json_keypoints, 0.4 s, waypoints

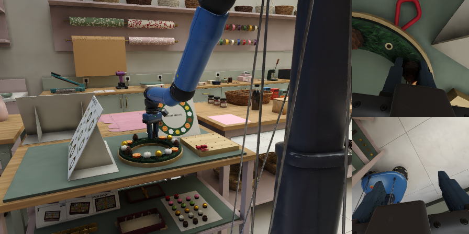R 554 -415 211, 0 0 -100, 0 -100 0, 94. L 555 425 65, 1 0 -100, 63 -78 0, 28. Base. Camera -683 404 466, 97 -8 -24, -8 -100 -1
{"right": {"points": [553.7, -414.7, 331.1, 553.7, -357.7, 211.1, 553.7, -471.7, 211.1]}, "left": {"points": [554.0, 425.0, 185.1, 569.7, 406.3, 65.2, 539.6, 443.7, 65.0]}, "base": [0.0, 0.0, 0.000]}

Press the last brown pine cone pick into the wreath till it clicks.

{"right": {"points": [554.4, -414.4, 330.4, 554.4, -357.5, 210.4, 554.4, -471.5, 210.4]}, "left": {"points": [555.5, 424.7, 183.0, 561.7, 417.2, 62.9, 548.9, 432.9, 63.0]}, "base": [-0.1, -0.1, 0.000]}
